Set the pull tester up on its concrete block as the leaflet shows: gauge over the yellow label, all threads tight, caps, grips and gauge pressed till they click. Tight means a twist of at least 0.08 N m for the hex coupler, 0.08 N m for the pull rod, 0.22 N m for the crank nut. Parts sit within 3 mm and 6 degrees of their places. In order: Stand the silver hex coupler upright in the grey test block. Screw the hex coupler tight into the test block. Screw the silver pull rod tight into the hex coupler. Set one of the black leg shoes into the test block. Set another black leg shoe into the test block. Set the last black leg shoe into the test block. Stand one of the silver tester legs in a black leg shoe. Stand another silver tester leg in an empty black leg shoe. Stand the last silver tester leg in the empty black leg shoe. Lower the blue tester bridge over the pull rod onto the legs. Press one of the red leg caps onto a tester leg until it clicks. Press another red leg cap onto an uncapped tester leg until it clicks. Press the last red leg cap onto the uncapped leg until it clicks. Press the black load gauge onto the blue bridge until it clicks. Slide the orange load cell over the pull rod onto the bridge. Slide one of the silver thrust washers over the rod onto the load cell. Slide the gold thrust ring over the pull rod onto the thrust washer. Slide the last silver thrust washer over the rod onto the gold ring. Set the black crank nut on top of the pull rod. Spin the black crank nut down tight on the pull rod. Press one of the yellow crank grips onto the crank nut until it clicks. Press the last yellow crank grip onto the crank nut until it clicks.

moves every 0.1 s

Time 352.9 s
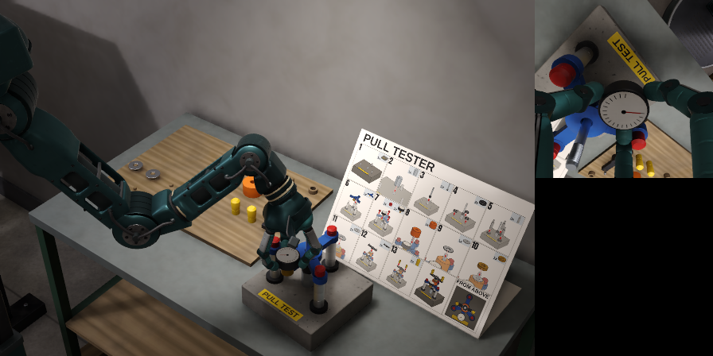C537 R506771543500600500409500541047t500468652i527516652m473516652e434748545

Rt500499500i501501500m499500500
Rt500498500i501501500m499501500
Rt500495500i504503500m496503500
Rt500495500i505503500m495503500
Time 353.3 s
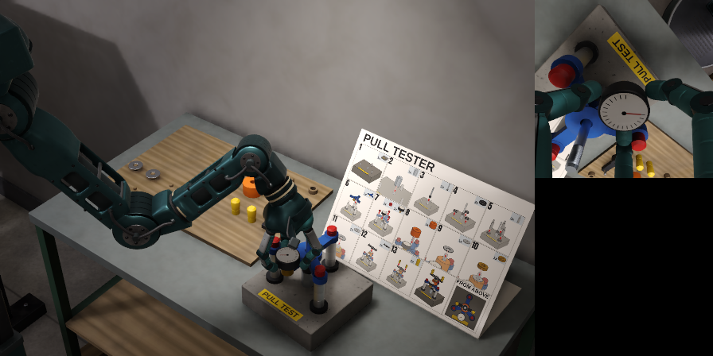C537 R506772543500600500409500541051t500466652i529517652m471517652e434748545

Ri504502500
hold
R500495500t500500501
R500487500
